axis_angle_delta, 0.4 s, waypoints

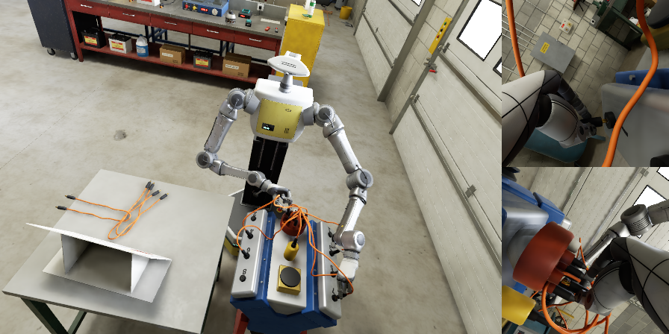R 531 127 120, 90 43 -9, -43 90 1, 0, tips 17 39 134, 18 61 135, 7 48 68, -11 47 60. L 865 395 44, 50 20 -84, -82 42 -39, 1, tips 17 -39 134, 17 -64 136, 7 -48 67, -11 -47 60. Base. Camera 1495 -73 1200, -75 -1 -66, -14 98 14

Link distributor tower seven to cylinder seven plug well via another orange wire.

right position: 0.0 0.0 -0.6; gripper: 0.0; thumb: 0.9 3.3 -1.6; index: 0.6 -3.3 -1.8; middle: 0.0 -0.1 0.0; ring: 0.0 -0.1 0.0
left position: 0.1 0.0 -0.1; rotation: -0.60 -0.35 0.72 0.9; gripper: 0.0; thumb: 0.4 -3.5 -1.7; index: 0.7 3.8 -2.0; middle: 0.0 0.0 0.1; ring: 0.0 0.0 0.0
base: 0.0 0.1 0.0
